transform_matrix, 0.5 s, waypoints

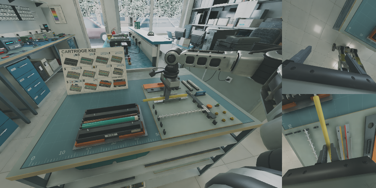R 444 -339 92, 0 0 -100, 97 -24 0, 12. L 333 390 220, 0 0 -100, 0 -100 0, 110. Base. Head -25 37. Camera 119 -37 424, 72 -34 -60, -42 -91 0
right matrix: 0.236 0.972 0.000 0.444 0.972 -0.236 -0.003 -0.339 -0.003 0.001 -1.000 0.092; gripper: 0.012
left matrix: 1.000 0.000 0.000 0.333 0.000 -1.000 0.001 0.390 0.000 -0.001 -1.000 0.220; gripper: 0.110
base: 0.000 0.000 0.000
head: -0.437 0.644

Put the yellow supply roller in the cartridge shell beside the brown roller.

right matrix: 0.236 0.972 0.001 0.470 0.972 -0.236 0.000 -0.146 0.000 0.001 -1.000 0.099; gripper: 0.000
left matrix: 1.000 0.000 0.000 0.333 0.000 -1.000 0.000 0.391 0.000 0.000 -1.000 0.220
